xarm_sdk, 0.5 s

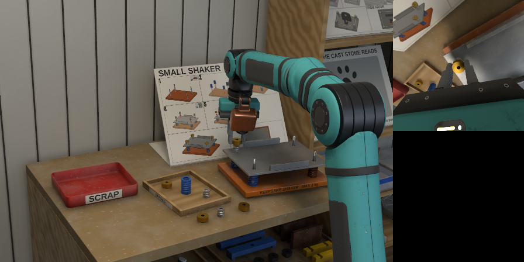R 734 -338 110, 0 0 -100, -64 -77 0, 27. Camera -315 905 762, 65 -67 -36, -71 -71 3
arm.set_servo_cartesian([733.8, -338.5, 109.7, -179.8, -0.1, -40.0])
arm.set_gripper_position(208)

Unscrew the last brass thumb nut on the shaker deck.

arm.set_servo_cartesian([733.6, -338.9, 109.8, -179.9, -0.2, -68.6])
arm.set_gripper_position(324)
